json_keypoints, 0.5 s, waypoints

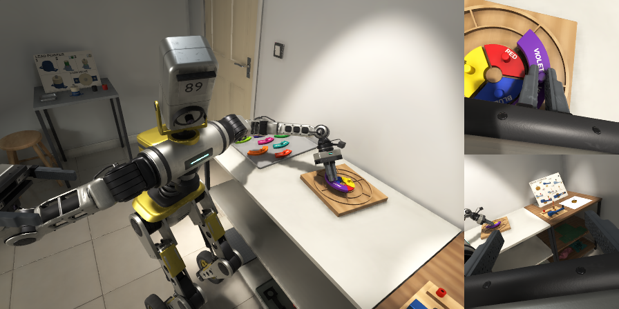R 162 -398 451, 73 68 -7, 68 -73 3, 110. L 387 514 85, 58 -31 -75, -47 -88 0, 10. Base. Camera 639 -448 786, -55 63 -55, 74 67 3
{"right": {"points": [74.2, -479.9, 459.7, 117.7, -350.9, 449.4, 206.2, -446.0, 453.2]}, "left": {"points": [317.3, 552.0, 175.6, 379.9, 501.1, 85.4, 394.3, 527.9, 85.4]}, "base": [0.0, 0.0, 0.000]}

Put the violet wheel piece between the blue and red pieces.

{"left": {"points": [316.5, 552.0, 163.2, 382.7, 505.8, 73.8, 392.2, 523.4, 73.9]}, "base": [-0.1, -0.1, 0.000]}
